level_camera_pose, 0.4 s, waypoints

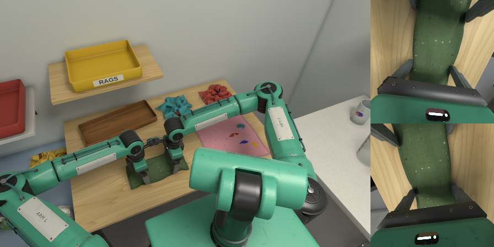R -58 901 589, -11 99 -4, -39 0 92, 96. L -171 902 540, 9 100 4, 39 0 -92, 100. Base. Camera 921, 0 74 67, 100 -1 0
R486725397489599496461500592096 L457725385509600504539500408100 B500500500

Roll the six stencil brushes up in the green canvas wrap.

R487718397492600497461500592100 L456718384508600503538500408100
